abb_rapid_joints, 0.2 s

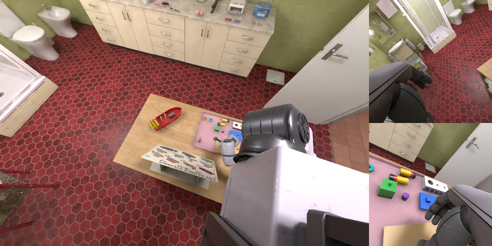R joints -52 6 100 -30 -70 135, -3 -408 79, 1 0 -100, -42 -91 0, 35, tips 15 22 124, 23 72 126, 5 72 125, -11 40 66, -27 37 59. L joints 55 94 140 -73 98 -129, 242 294 698, 0 0 -100, -100 0 0, 96, tips 15 12 123, 26 -105 124, 5 -106 125, -16 -106 122, -40 -102 103. Torso joints 789. Base. Head -69 65. Camera 181 -56 980, 15 -39 -91, -94 -35 0
T_ROB_R: MoveAbsJ [-51.6,5.8,99.9,-30.5,-70.3,135.0], vmax, fine, tool0;
T_ROB_R: g_MoveTo 35.3;
T_ROB_R: Set_thumb [15.3,21.6,124.5];
T_ROB_R: Set_index [22.7,72.0,125.7];
T_ROB_R: Set_middle [5.0,71.9,125.2];
T_ROB_R: Set_ring [-11.3,39.7,65.7];
T_ROB_R: Set_little [-27.0,37.3,59.2];
T_ROB_L: MoveAbsJ [54.9,94.5,140.4,-73.3,98.0,-129.2], vmax, fine, tool0;
T_ROB_L: g_MoveTo 96.0;
T_ROB_L: Set_thumb [15.0,12.0,123.1];
T_ROB_L: Set_index [25.9,-105.4,124.4];
T_ROB_L: Set_middle [5.0,-106.2,125.3];
T_ROB_L: Set_ring [-16.1,-106.4,121.7];
T_ROB_L: Set_little [-39.7,-102.0,103.2];
Set_torso [789.1];
Set_base [0.0,0.0,0.0];
Set_head [-69.2,65.3];

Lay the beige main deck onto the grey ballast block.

T_ROB_R: MoveAbsJ [-53.3,4.8,97.3,-29.2,-69.2,141.3], vmax, fine, tool0;
T_ROB_R: Set_thumb [15.4,21.7,124.5];
T_ROB_R: Set_index [23.1,71.7,125.7];
T_ROB_R: Set_middle [5.0,71.5,125.2];
T_ROB_R: Set_ring [-11.5,39.6,65.8];
T_ROB_R: Set_little [-27.2,37.3,59.3];
T_ROB_L: MoveAbsJ [54.9,94.5,140.4,-73.3,97.9,-129.3], vmax, fine, tool0;
